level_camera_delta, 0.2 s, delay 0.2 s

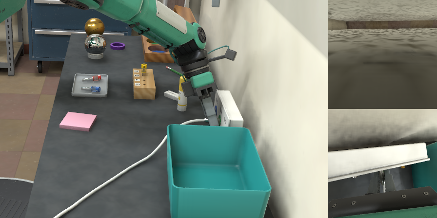R 158 573 1162, 36 87 -33, 7 -38 -92, 12. L 168 338 1466, 0 100 0, -11 0 -99, 110. Camera 1424, 3 43 90, 100 -7 0

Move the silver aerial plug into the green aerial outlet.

R498501501500499499488 L501501500
